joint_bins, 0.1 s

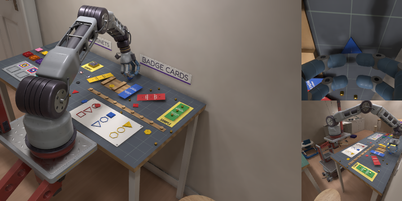R joints -22 68 57 -21 63 30, 952 191 826, 2 -34 -94, 100 6 0, 12, tips 18 -15 130, 18 14 131, -18 14 130, -18 -14 131. Torso joints 448. Base. Camera -138 -694 1657, 67 46 -58, 59 -80 5

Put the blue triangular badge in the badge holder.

128 128 129 127 126 128 24 128 128 128 128 128 128 128 128 128 128 128 128 128 128 128 128
